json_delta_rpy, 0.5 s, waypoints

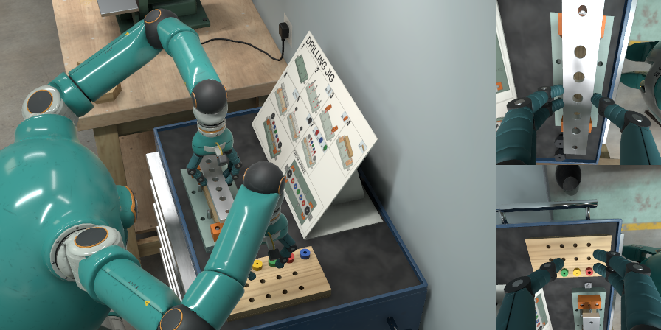R 372 -334 131, 1 0 -100, -100 9 -1, 43, tips 0 -31 146, 12 30 147, -12 30 147. L 375 -30 98, 0 0 -100, -100 9 0, 37, tips 0 27 145, 12 -28 146, -12 -28 147. Base. Camera 9 -1226 1313, 25 68 -69, 93 -36 -2

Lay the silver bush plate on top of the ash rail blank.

{"right": {"position": {"x": -0.8, "y": 0.0, "z": 0.4}, "rotation": {"roll": 0.0, "pitch": 0.1, "yaw": 0.0}, "thumb": {"thumb_x": 0.0, "thumb_y": 0.1, "thumb_z": 0.3}, "index": {"index_x": 0.0, "index_y": 0.0, "index_z": 0.1}, "middle": {"middle_x": 0.0, "middle_y": 0.0, "middle_z": 0.1}}, "left": {"position": {"x": -1.9, "y": 0.7, "z": -10.0}, "rotation": {"roll": 0.4, "pitch": -0.1, "yaw": 0.0}, "grip": 0.18, "thumb": {"thumb_x": 0.0, "thumb_y": -30.0, "thumb_z": -12.8}, "index": {"index_x": 0.0, "index_y": 24.8, "index_z": -8.5}, "middle": {"middle_x": 0.0, "middle_y": 25.3, "middle_z": -8.5}}, "base": {"forward": 0.1, "left": -0.4, "turn_left": 0.0}}
